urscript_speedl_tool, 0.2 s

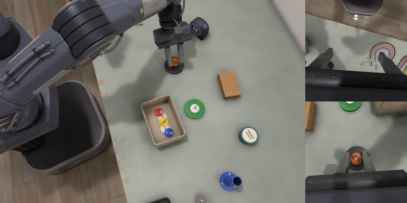R 77 698 399, 16 87 -47, -95 0 -32, 29. L -192 514 450, 0 100 0, -45 0 89, 110. Camera 738, 0 94 34, 100 0 0

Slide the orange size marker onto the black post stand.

speedl(in_tool([-0.012, 0.000, 0.023, 0.00, 0.00, 0.00]), a=5) # right
rq_move(196) # right
speedl(in_tool([0.000, 0.000, 0.000, 0.00, 0.00, 0.00]), a=5) # left
rq_move(0) # left
